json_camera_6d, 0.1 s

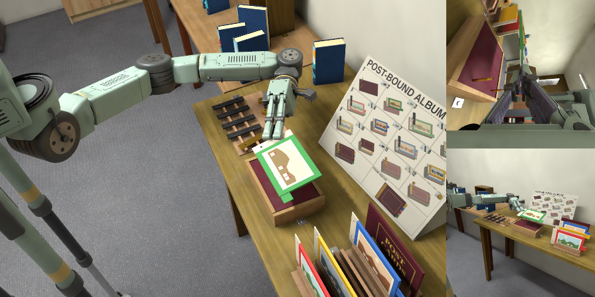R 119 -31 978, -25 79 -56, -33 -61 -72, 2. Camera 817, -15 -69 -71
{"arm": {"position": [0.119, -0.031, 0.978], "rotation": [0.910, -0.008, -0.415, -0.332, -0.614, -0.716], "gripper": 0.002}}

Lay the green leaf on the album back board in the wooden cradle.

{"arm": {"position": [0.115, -0.028, 0.998], "rotation": [0.938, 0.059, -0.341, -0.218, -0.663, -0.716], "gripper": 0.000}}
